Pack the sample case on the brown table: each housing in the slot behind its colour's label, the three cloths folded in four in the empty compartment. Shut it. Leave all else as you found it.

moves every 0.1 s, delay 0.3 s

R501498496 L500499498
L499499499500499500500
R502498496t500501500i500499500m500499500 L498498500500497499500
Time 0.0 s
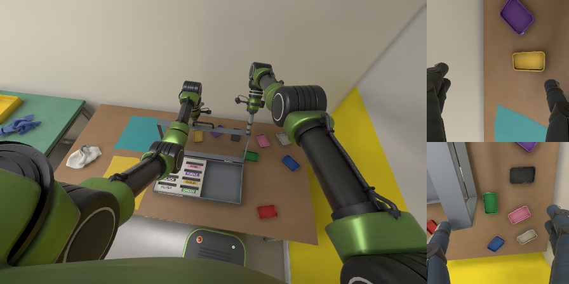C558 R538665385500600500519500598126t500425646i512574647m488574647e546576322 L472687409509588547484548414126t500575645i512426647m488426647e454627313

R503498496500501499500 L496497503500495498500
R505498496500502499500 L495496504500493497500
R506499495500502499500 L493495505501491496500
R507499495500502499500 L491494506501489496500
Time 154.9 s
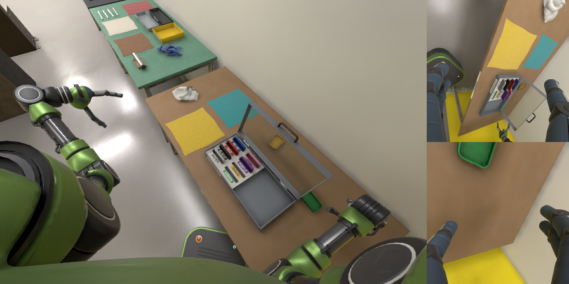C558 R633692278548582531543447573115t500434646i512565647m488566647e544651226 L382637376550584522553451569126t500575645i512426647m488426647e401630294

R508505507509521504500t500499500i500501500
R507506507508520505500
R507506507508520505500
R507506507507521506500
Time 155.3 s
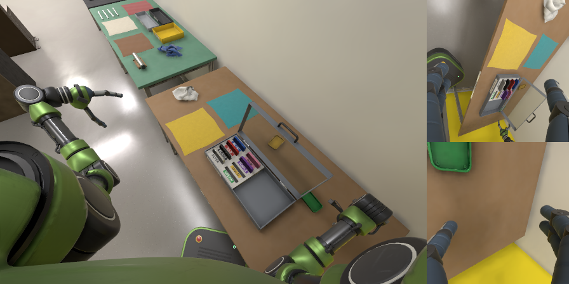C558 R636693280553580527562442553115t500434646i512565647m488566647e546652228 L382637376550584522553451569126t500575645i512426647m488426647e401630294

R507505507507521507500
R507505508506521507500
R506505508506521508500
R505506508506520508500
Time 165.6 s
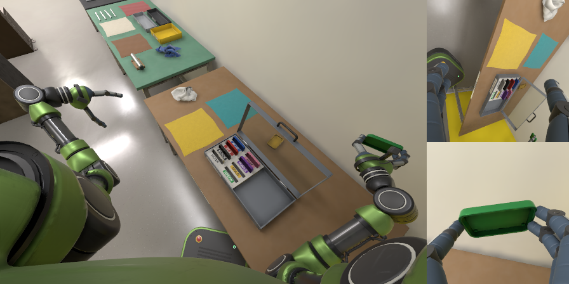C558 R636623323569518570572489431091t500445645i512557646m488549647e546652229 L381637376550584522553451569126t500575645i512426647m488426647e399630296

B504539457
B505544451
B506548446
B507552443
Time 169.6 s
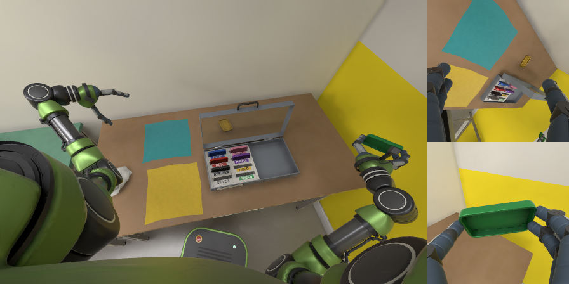C558 R636623323569518570572489431091t500445645i512557646m488549647e548652229 L389638381551583522562447558126t500573646i512428647m488428647e404631297

L540505519513516503500t500498500i500502500m500502500
L541505519514516503500t500496501i500503501m500503501
L542505519514517503500t500500499i500501499m500501499
L542505519514517503500t500497501i500502501m500502501
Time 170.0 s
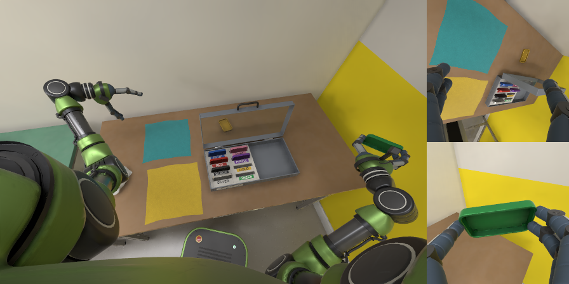C558 R636623323569518570572489431091t500445645i512557646m488549647e548652229 L402640387552582524573443538125t500571646i512429647m488429647e409630300

L542505519514516503500t500501499i500500499m500500499
L543505519514516503500
L543505518514516503500i500498499m500498499
L544504518514516503500t500500499i500500499m500500499
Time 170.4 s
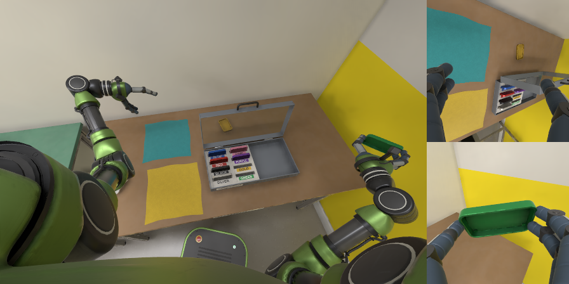C558 R636623323569518570572489431091t500445645i512557646m488549647e548652228 L415642394553580526580442515121t500570646i512431647m488431647e412630304

L544504518515515502500t500499500i500501500m500501500
L545504517515515502500
L545504517515515502500t500498501i500502501m500502501
L546503516515515503500t500499500i500501500m500501500
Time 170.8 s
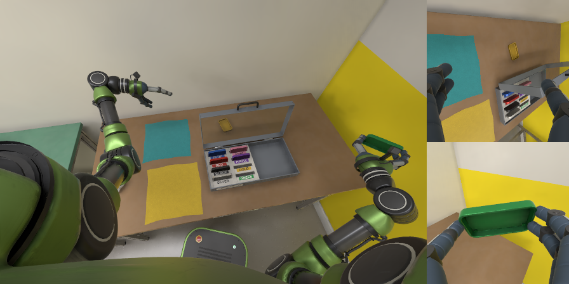C558 R636623323569518570572489431091t500445645i512557646m488549647e548652228 L430644401556578529583445489122t500570645i512431646m488431646e418628309

L546503516516515503500t500499500
L546504515516514502500t500496501i500503501m500503501
L546503515516514502500t500499500i500501500m500501500
L545502513516514502500
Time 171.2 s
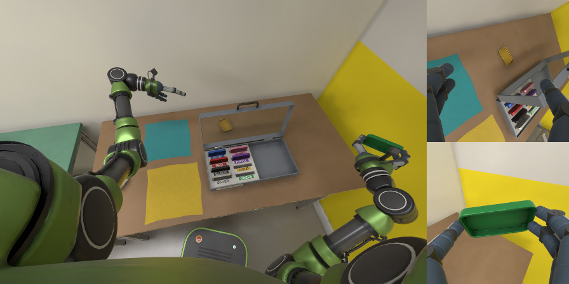C558 R636623323569518570572489431091t500445645i512557646m488549647e547652228 L446646408559574532580451464119t500569646i512433647m488433647e423625314

L544501512516515502500
L544501510515515502500
L543501509515515503500
L543501508515515503500
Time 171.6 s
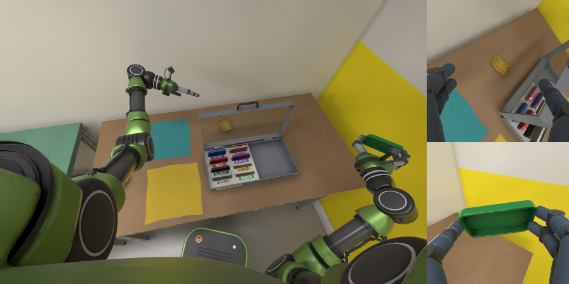C558 R636623323569518570572489431091t500445645i512557646m488549647e547652228 L462648414563569535573463442115t500567646i512434647m488434647e430621319

L542499508515515503500
L540499506514515503500
L538498505514514503500
Rt500511501i500485501m500499499 L534498503513513503500
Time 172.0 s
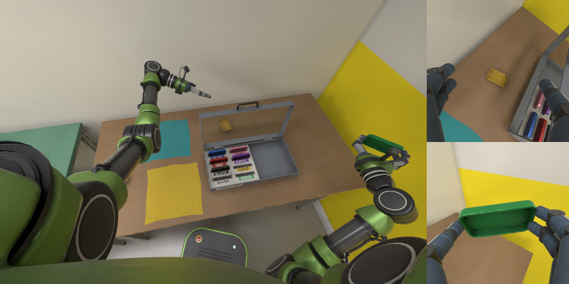C558 R636623323569518570572489431091t500445645i512557646m488549647e547652228 L480648418568564535559480422116t500567646i512434647m488434647e438614327

L531498501512512503500
L527498500511510503500
L523498499509509503500
L517497499507507502500
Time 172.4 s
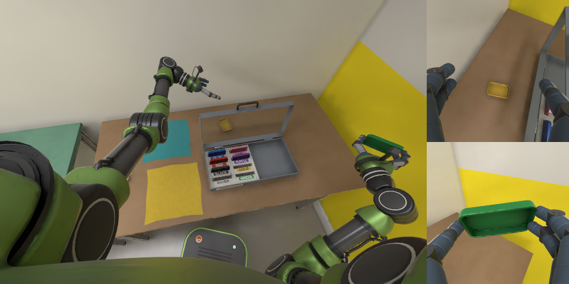C558 R636623323569518570572489431091t500445645i512557646m488549647e547652228 L492648420572561534547494412116t500567646i512434647m488434647e443608330

L513498498505506502500
L507498498
hold
hold
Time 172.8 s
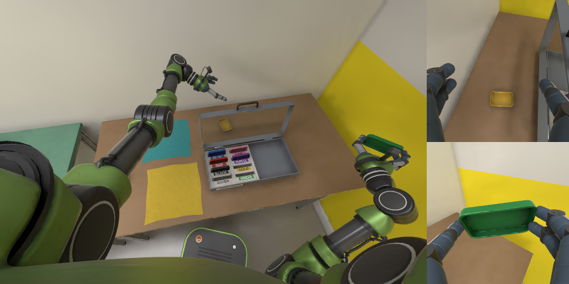C558 R636623323569518570572489431091t500445646i512557646m488550646e547652228 L501648421574559532535507407116t500567646i512434647m488434647e448602334

hold
hold
hold
L499499497
hold
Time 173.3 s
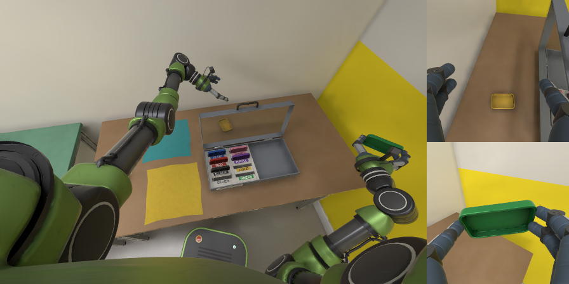C558 R636623323569518570572489431091t500445646i512557646m488550646e547652228 L503648421574559531533509406116t500567646i512434647m488434647e449602334

hold
L499499498
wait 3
R500502499 L499501498
R500506499e501507501 L499505498e500504501
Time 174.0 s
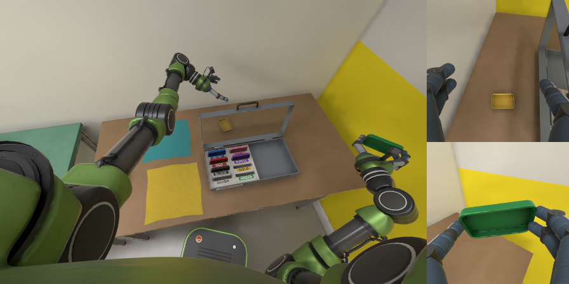C558 R636623323569518570572489431091t500445646i512557646m488550646e547652228 L502648421574559531533509406116t500567646i512434647m488434647e448602334

R500512498e501513501 L499511498e500511501
R499517498e502520501 L500517498e500517501
R499521499e501523501 L500522498e500520502
R499527499e500525500 L500526498e500520502
R500530499e499525499 L499529498e500520503
